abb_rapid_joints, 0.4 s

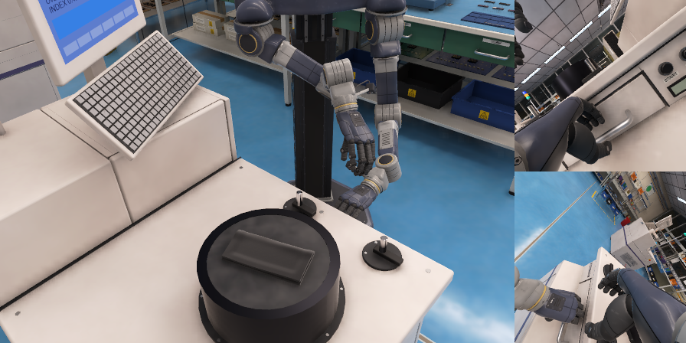R joints -63 65 53 84 -46 -81 -35, 563 37 935, 14 -18 -97, 87 49 3, 65, tips 15 7 124, 21 87 126, 4 86 126, -12 87 122, -27 89 109. L joints 11 19 -25 69 79 -35 -75, 589 -5 735, 42 -47 -78, -55 55 -63, 35, tips 15 -23 125, 21 -71 125, 4 -74 125, -12 -71 122, -28 -73 109. Torso joints 495. Camera 1490 -171 1636, -79 -4 -61, 1 100 -8
T_ROB_R: MoveAbsJ [-62.9,65.0,52.6,83.8,-45.5,-80.7,-34.7], vmax, fine, tool0;
T_ROB_R: g_MoveTo 64.7;
T_ROB_R: Set_thumb [15.3,7.0,124.4];
T_ROB_R: Set_index [20.9,87.0,125.9];
T_ROB_R: Set_middle [4.1,86.3,125.8];
T_ROB_R: Set_ring [-12.4,87.1,121.9];
T_ROB_R: Set_little [-27.4,89.4,109.1];
T_ROB_L: MoveAbsJ [10.8,18.7,-25.3,69.1,78.9,-35.0,-74.9], vmax, fine, tool0;
T_ROB_L: g_MoveTo 34.6;
T_ROB_L: Set_thumb [14.9,-22.7,124.7];
T_ROB_L: Set_index [20.7,-70.7,125.0];
T_ROB_L: Set_middle [3.9,-73.9,125.4];
T_ROB_L: Set_ring [-12.3,-71.0,121.7];
T_ROB_L: Set_little [-27.9,-73.5,108.9];
Set_torso [495.0];

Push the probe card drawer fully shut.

T_ROB_R: g_MoveTo 64.3;
T_ROB_R: Set_thumb [15.0,6.8,124.4];
T_ROB_R: Set_index [20.9,86.8,125.9];
T_ROB_R: Set_middle [4.1,86.8,125.8];
T_ROB_R: Set_ring [-12.4,87.3,121.9];
T_ROB_R: Set_little [-27.9,89.8,109.4];
T_ROB_L: MoveAbsJ [16.5,14.4,-24.5,82.4,68.7,-43.2,-64.1], vmax, fine, tool0;
T_ROB_L: g_MoveTo 33.3;
T_ROB_L: Set_thumb [14.8,-22.8,124.7];
T_ROB_L: Set_index [20.6,-70.6,125.0];
T_ROB_L: Set_middle [3.9,-71.9,125.4];
T_ROB_L: Set_ring [-12.3,-71.2,121.7];
T_ROB_L: Set_little [-28.0,-73.6,109.0];
